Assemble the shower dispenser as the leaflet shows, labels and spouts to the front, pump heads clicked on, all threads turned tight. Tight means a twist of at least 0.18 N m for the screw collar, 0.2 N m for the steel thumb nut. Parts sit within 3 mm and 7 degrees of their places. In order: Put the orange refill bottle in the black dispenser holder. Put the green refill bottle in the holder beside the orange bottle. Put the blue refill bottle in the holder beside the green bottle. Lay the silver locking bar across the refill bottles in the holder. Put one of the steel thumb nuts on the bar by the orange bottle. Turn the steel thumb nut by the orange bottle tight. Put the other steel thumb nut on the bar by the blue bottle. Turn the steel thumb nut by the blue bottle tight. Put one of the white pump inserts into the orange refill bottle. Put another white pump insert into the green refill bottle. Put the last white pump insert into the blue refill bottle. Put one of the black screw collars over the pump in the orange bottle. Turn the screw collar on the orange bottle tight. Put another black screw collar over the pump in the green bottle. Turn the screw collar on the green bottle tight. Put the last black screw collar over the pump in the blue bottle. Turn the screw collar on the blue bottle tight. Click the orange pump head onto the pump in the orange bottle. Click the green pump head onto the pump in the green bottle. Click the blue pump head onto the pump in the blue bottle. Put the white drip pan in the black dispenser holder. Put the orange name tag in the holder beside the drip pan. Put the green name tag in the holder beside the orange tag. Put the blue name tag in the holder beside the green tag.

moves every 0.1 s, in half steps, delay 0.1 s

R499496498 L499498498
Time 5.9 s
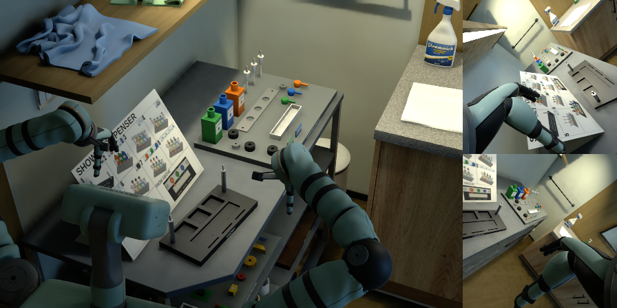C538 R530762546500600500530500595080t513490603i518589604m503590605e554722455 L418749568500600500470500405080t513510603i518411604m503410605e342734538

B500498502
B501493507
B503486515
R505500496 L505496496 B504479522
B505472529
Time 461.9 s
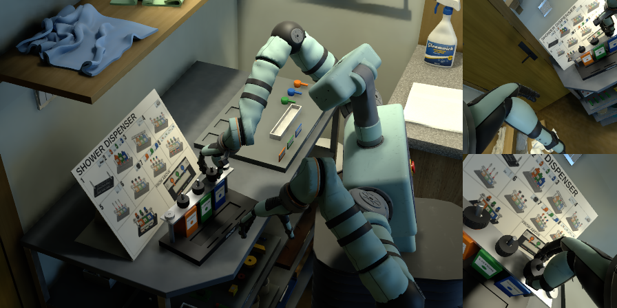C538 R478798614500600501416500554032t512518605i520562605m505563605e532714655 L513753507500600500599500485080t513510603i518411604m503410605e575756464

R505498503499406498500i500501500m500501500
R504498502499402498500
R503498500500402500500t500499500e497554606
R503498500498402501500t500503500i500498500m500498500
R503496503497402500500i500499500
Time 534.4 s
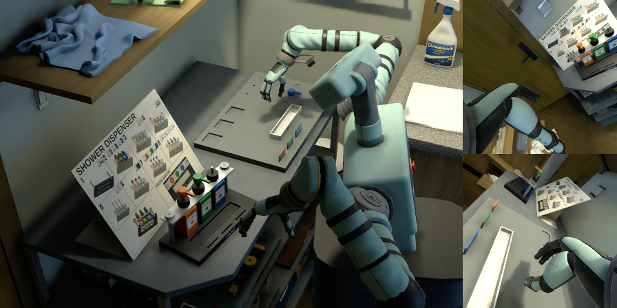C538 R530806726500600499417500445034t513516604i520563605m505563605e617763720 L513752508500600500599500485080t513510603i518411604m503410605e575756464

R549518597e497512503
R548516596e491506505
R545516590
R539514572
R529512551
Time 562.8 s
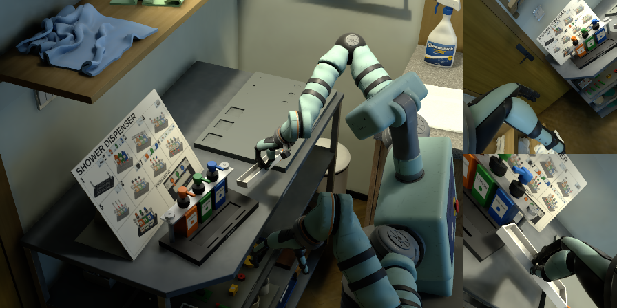C538 R514809629500600500415500553000t514535604i521545605m506544606e572734670 L518752484500600500596500471080t513510603i518411604m503410605e574756431

R459498414499504501500
R457498416
R457500419500502500500
R457498419500504500500
R455498419
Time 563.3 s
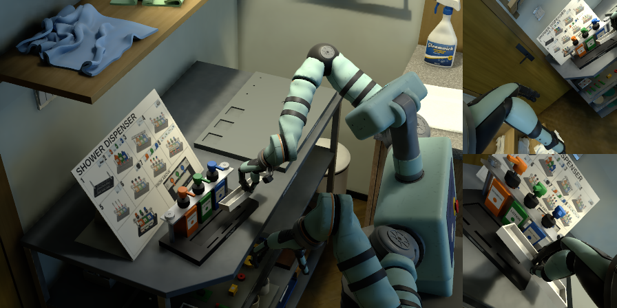C538 R502810605500600500417500557000t514535604i521545605m506544606e553732648 L518753484500600500596500471080t513510603i518411604m503410605e574756431

R456500426
R461500435497500503500
R469500451
R478502467
R489512485
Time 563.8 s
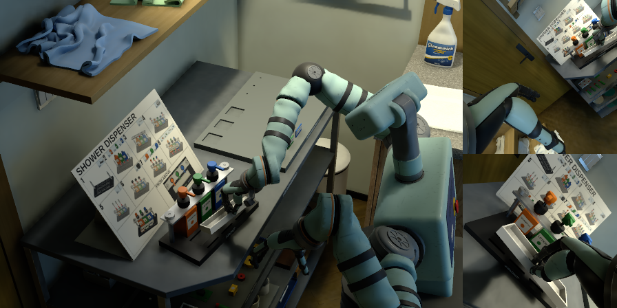C538 R492811586500600500418500558000t514535604i521545605m506544606e545736632 L518753483500600500596500471080t513510603i518411604m503410605e574756431

R498520496
R501512501
hold
hold
hold
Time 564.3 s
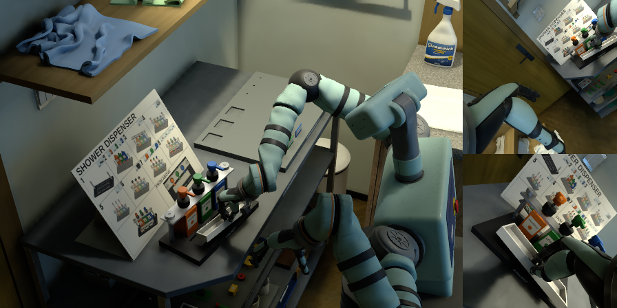C538 R490814585499600499418500557000t514535604i521545605m506544606e544738631 L518753484500600500596500471080t513510603i518411604m503410605e574756431

hold
R503498503t503531481i495484491
R503498506
hold
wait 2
R497500506506498503500
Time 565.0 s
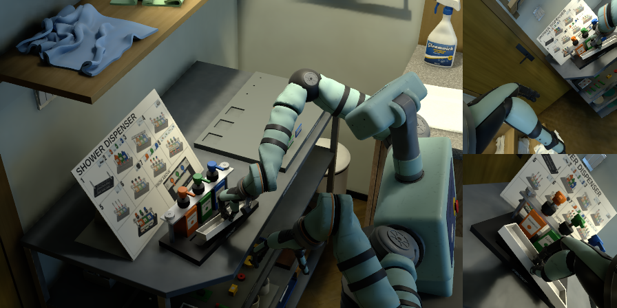C538 R491814585499600499418500557000t514535604i520545605m506544606e544738632 L518753484500600500596500471080t513510603i518411604m503410605e574756431

R492506509510496507500
R488510513512494508500
R485512514513492509500t502530482m497482488
R488512513513494509500
R489510512512496508500
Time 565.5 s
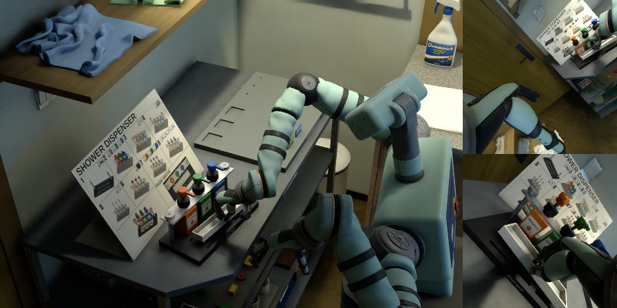C538 R486818589492599510416488552000t513535604i520545605m506544605e542740629 L518753484500600500596500471080t513510603i518411604m503410605e574756431

R492508509
R496508507501498501500
R499502504
hold
hold
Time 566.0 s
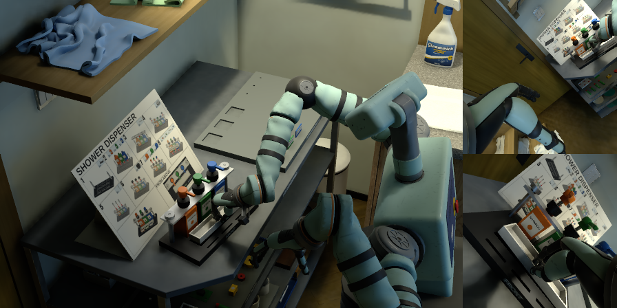C538 R485820590490599513415485550000t513535604i520545605m506544605e541742629 L518753484500600500596500471080t513510603i518411604m503410605e574756431

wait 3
R503500500500498500500
R501502499500496500500
R501504499500496500500
R503504500
R503506500
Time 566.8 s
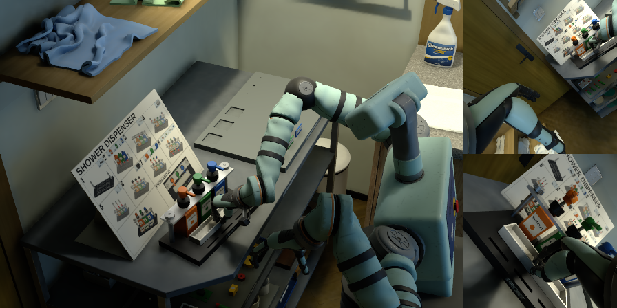C538 R484821590490599513414485548000t513535604i520545605m506544605e541743629 L518753484500600500596500471080t513510603i518411604m503410605e574756431

R501510501
hold
hold
hold
R503504503
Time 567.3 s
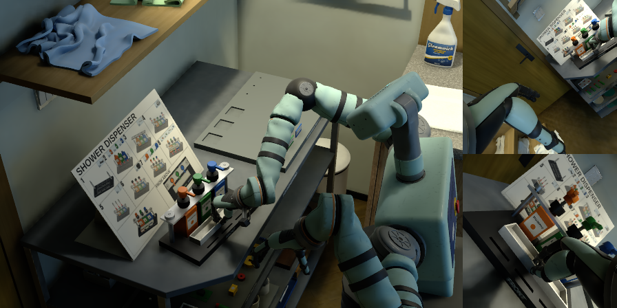C538 R484821590490599513414485548000t513535604i520545604m506544605e541744629 L519753484500600500596500471080t513510603i518411604m503410605e574756431

R504498504
R502498504
R500500503
R500498500
R501496499t502530483i497485493m497482488
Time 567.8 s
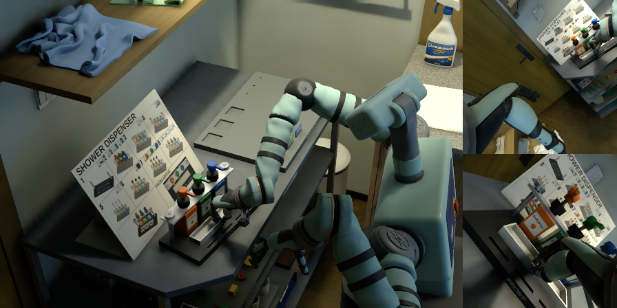C538 R484822590490599513414485548000t513535604i519545604m506543605e541744629 L518753484500600500596500471080t513510603i518411604m503410605e574756431

R503496497
R506496497
hold
R507498501i499484492m497482487
hold
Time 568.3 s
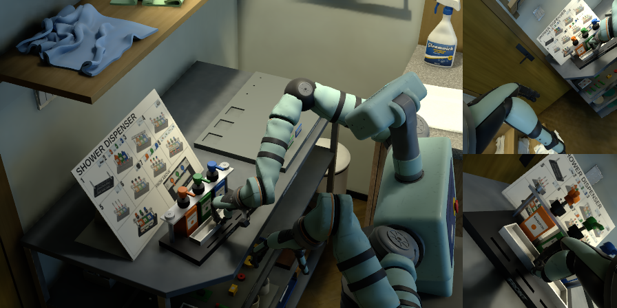C538 R485822589490599513414485548000t513535604i517545605m506543605e541744629 L518753484500600500596500471080t513510603i518411604m503410605e574756431

R504498504
R503498506
hold
R502498504
R501500501
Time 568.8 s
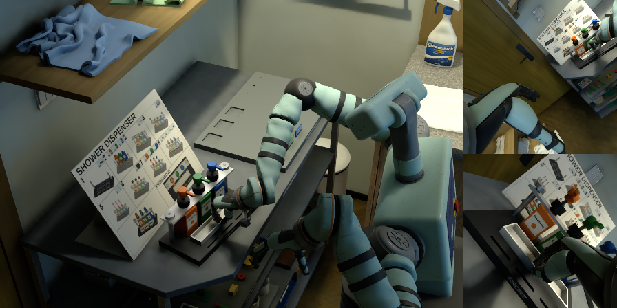C538 R485822590490599513414485548000t513535604i517545605m506543605e541744629 L518753483500600500596500471080t513510603i518411604m503410605e574756431

R501502501
R501502501
hold
hold
hold
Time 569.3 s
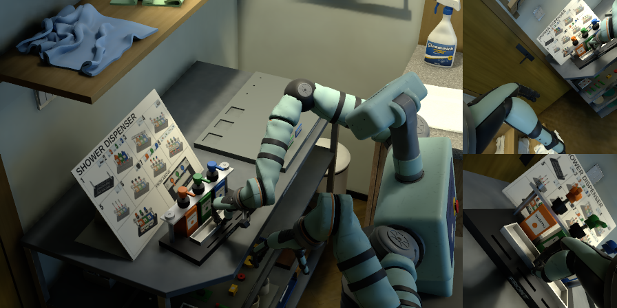C538 R484823590490599513414485548000t513535604i517545604m506543605e541744629 L518753484500600500596500471080t513510603i518411604m503410605e574756431

Rt500517493i500492496m499490494
Rt501500500i500499500m500499500
Rt500499500i500501500m500501500
Rt500499499i500502500m499502500
Rt500499499i500502499m500502499
Rt500498500i499503500m500502500
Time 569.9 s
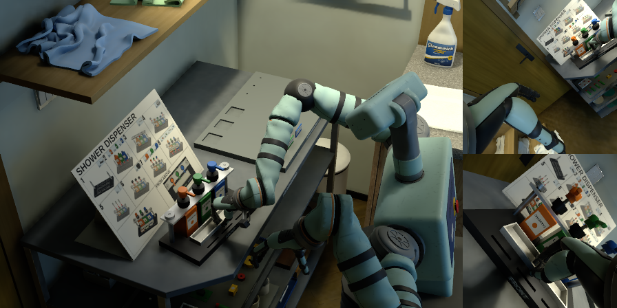C538 R484823590490599513414485548002t513532604i518547605m506545605e541744629 L518753484500600500596500471080t513510603i518411604m503410605e574756431

Rt500493500i500508501m500508500
Ri501507501
Ri501504500
Rt500496500i501501500m499502500
Ri502500500
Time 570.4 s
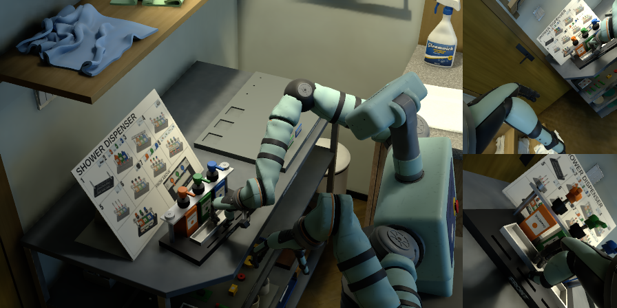C538 R484823590490599513414485548015t513526604i518554605m506553605e541744629 L518753484500600500596500471080t513510603i518411604m503410605e574756431

Rt500497501
hold
hold
R504482501t499498501
R507466498
R514458494t500501500
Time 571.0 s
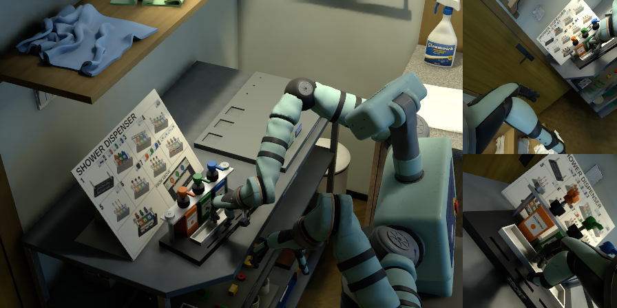C538 R485819589490599513414485548018t512523605i520554605m505553605e542742629 L518753484500600500596500471080t513510603i518411604m503410605e574756431

R519458490
R518456489
R517452491
R510436495
R506420500
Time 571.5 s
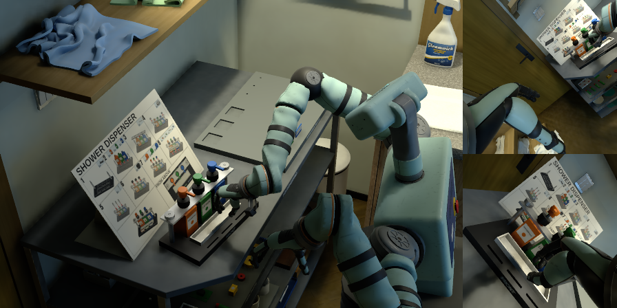C538 R488806587490599513414485548016t513525605i520554605m505553605e546733629 L518753484500600500596500471080t513510603i518411604m503410605e574756431

R504412501
R503414503
R501430501
R501452501
R501476501
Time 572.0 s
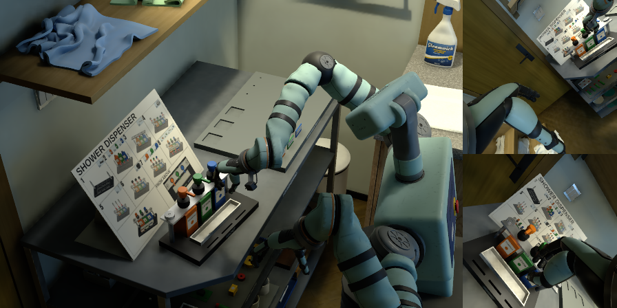C538 R489787587490599513414485548016t513525605i520554605m505553605e552724631 L519753484500600500596500471080t513510603i518411604m503410605e574756431

hold
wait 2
Rt500499500i500502501
Rt500492501i500510502m500506501
Rt500480502i499523502m500518503
Rt500471499i498527499m499529501
